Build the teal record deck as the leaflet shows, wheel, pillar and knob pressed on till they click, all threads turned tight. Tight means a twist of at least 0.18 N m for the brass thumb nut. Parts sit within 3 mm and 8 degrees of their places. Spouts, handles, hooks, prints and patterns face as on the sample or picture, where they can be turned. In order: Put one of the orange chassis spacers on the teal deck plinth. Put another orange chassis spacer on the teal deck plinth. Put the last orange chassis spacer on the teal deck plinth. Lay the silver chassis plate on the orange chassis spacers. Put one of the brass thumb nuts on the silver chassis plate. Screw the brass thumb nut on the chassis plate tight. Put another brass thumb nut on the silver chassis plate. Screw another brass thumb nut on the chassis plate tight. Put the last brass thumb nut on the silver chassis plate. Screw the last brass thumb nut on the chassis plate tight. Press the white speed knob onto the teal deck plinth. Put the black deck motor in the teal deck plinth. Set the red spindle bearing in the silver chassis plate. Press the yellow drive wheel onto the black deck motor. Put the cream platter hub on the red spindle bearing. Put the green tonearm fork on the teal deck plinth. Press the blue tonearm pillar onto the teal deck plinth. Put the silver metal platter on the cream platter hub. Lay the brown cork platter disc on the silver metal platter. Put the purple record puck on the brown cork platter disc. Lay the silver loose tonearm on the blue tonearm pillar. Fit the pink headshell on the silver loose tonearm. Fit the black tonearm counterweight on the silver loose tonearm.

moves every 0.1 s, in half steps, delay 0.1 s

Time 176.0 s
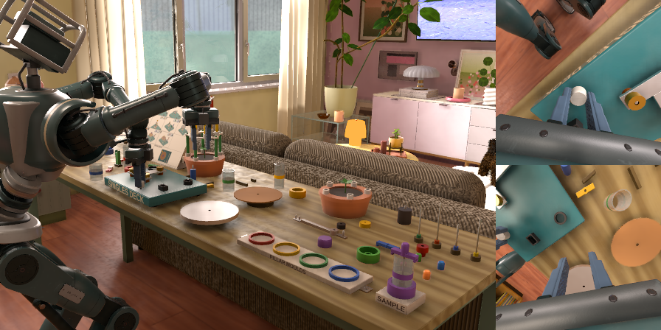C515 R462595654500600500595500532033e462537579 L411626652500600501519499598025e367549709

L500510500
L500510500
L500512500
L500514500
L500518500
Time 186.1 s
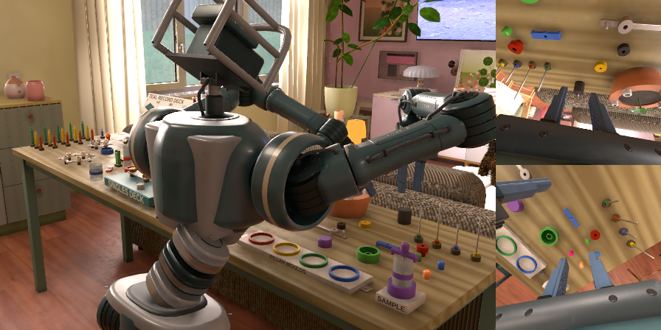C515 R601595543500600500595500531033e600538467 L583606576552580531449500586035e499539602

B502488500
B501490500
B501492500
B501494500
B501496500
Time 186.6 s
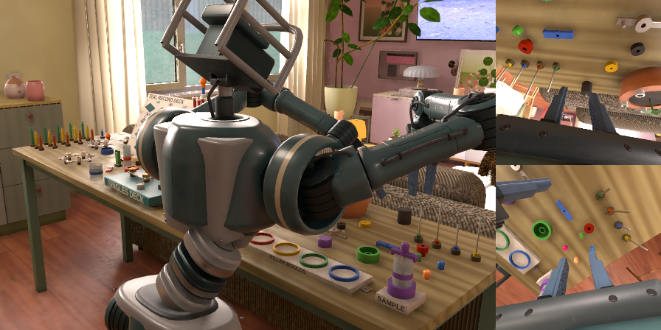C515 R605595539500600500595500531033e604538464 L587606572552580531449500586035e503539599

B500498500
hold
hold
hold
hold
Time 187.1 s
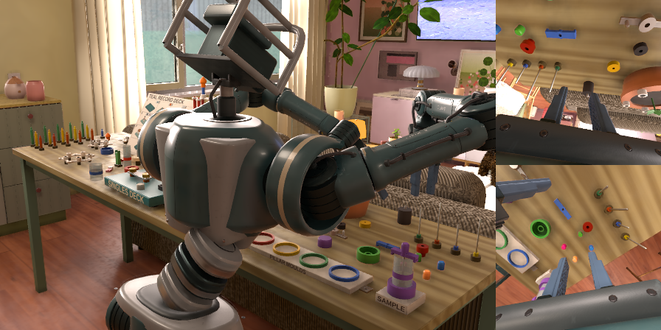C515 R606595539500600500595500531033e605538464 L588606571552580531449500586035e504539599

R500500500500500500517 L515504519500500500524
R501504502500496500500 L533510539
R506522507500470500500 L551518557
R509540510500444500500 L564520570
R511548511500428500500 L573522578
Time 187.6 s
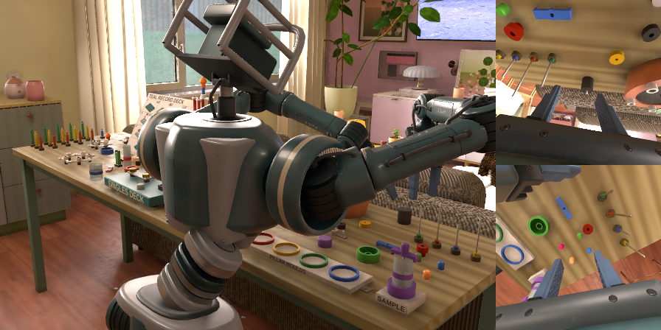C515 R607600540500600500586500551050e606540465 L598609583551580531449500586059e506545599

R509546512500418500500 L574522581
R509544512500414500500e506522513 L571526578
R509542512500414500500e505520511 L562530568501500498500
R509542512502414499500e506524513 L544534546
R509542510500414500500e505526511 L523536525
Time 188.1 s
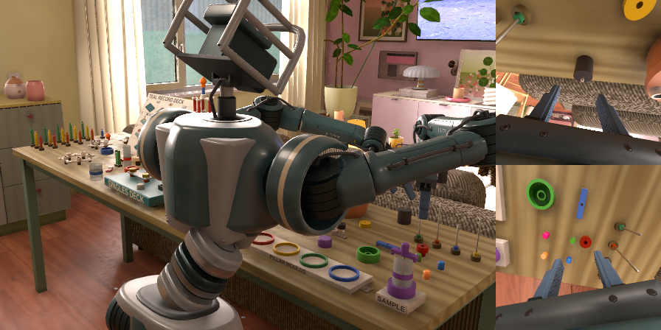C515 R610612543500600500522500597050e608548469 L615618602551580531449499586059e514558594

R509544510500414500500e505526511 L509524510
R509546510500416500500e505526509
R506550507500428500500e504526514
R504546505500446500500
R503528503500470500500 L500500500
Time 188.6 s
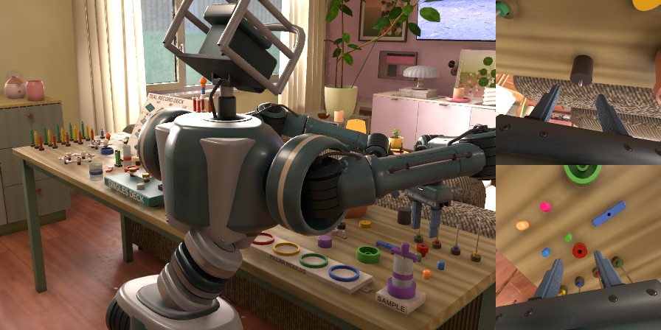C515 R612625545500600499454501589050e609555472 L616621604552580531449499586059e515561593

R501508502502490499500
R500500500
hold
R500502500 L500504500
R500514500 L500520500
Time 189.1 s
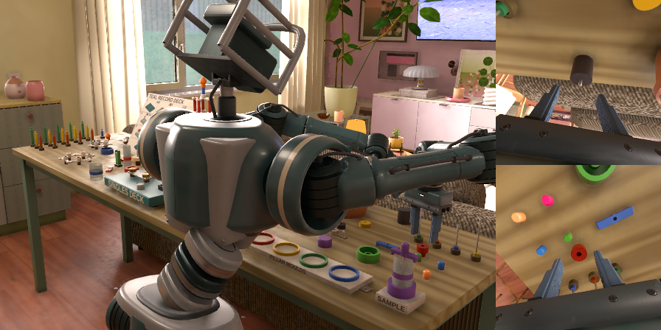C515 R612627546500600500450500587050e609556472 L616621604552580531449499586059e515561593

R501528502 L502538499
R501532502 L502542501
R500528500 L501538502500498500500
R502520499 L500528500
R500516500 L499522498
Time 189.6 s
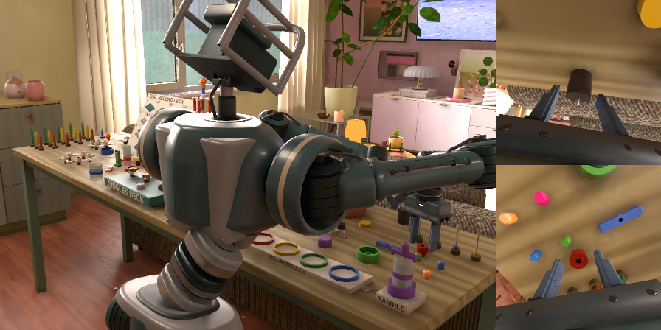C515 R612634546500600500450500587050e609559473 L617631604551580532448499586059e516567592

R500508500 L500512500
hold
hold
hold
R500500500500500500471 L500500500500500500472
hold
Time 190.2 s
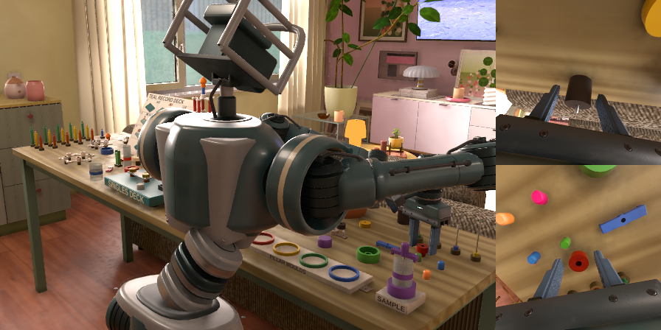C515 R612635546500600500450500587050e609559473 L617632604552580532448499586059e517567592

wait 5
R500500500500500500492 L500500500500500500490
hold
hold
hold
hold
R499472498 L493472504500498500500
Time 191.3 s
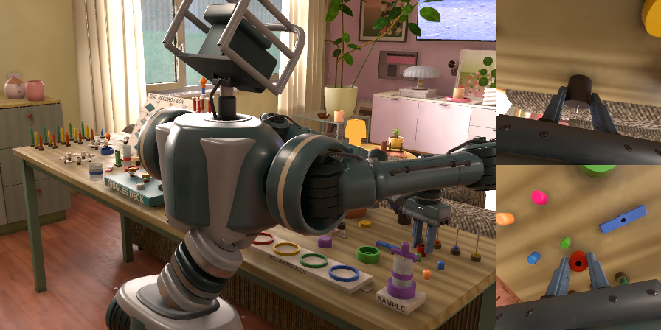C515 R612635546500600500450500587028e609559473 L617632604552580532448499586038e517567592

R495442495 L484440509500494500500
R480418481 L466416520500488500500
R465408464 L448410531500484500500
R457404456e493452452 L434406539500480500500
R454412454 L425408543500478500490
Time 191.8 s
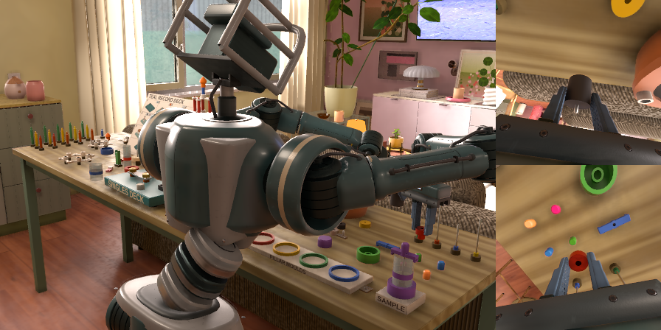C515 R607616540501600501450500587029e608550464 L608614609548579537440499580039e507552600

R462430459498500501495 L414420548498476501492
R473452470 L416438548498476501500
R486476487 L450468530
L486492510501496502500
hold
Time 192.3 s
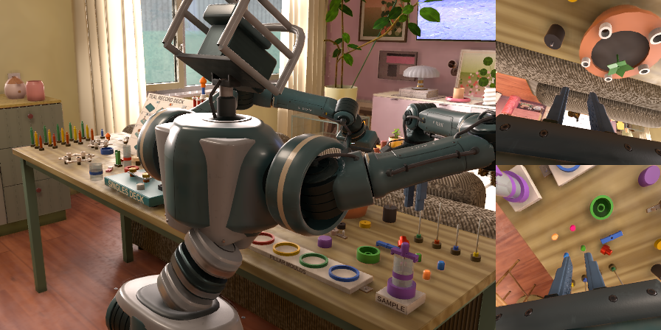C515 R599602533501600500450500587021e607545458 L590597619542579544427500569031e494542607

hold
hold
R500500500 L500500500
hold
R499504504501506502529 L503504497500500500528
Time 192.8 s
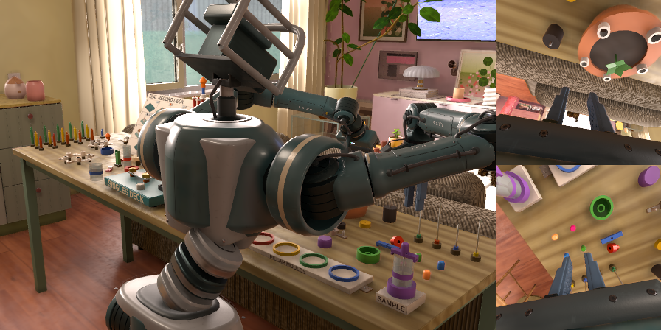C515 R599602533501600500450500587021e607545458 L590597619541580545427499568031e494542607

R499516519496532509500 L516516489500502500500
R499530535494560516500 L530532481500506500500
R497536542495578520500 L545550473500510500500
R495536543498584523500e503516528 L553560465500512500500
R497532542503586526500e504516514 L554564463500514500500
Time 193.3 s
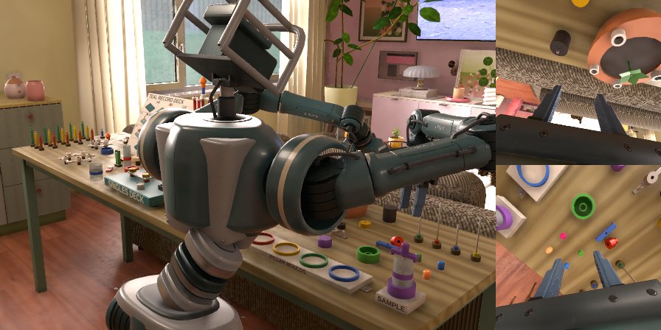C515 R599608541487599500496500600050e608548466 L598606614543580542431499572059e503549603

R497530542507588525500 L547564468499514498500
R499530542510588522500 L530556480499510498500
R499530544514586521500 L514542490
R502532545517586518500 L505522496500502500500
R505538542519584516500e502512477
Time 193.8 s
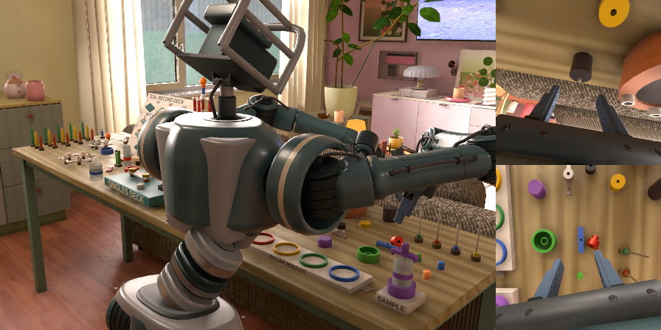C515 R599617553475593526572500570050e609555463 L606621608547580538437500578059e510557599

R505542534518572512500e501506487
R504540524517556508500
R503524512509530504500
hold
hold
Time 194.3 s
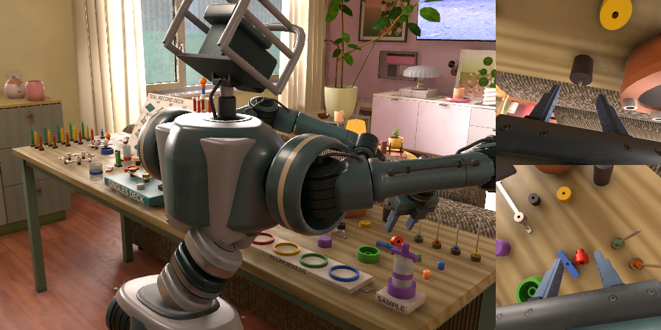C515 R600626559487587548596500527050e610556461 L607621608547580538438500578059e510557599

R498502501500500500500 L500504500
R500516500 L500520500
R499530498 L500538500502500499500
R500534500499498498500 L500544500
R500528500 L499538498
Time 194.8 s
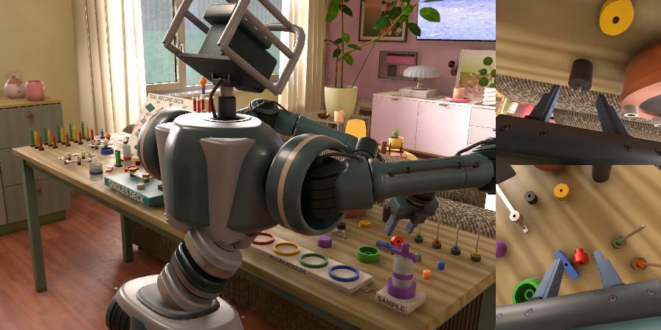C515 R600630559487587548596500527050e610558462 L607626608547579539438499578059e510561599

R500522500 L500528500
R502516499 L500522500
R500508500 L500512500
L500504500
R500502500
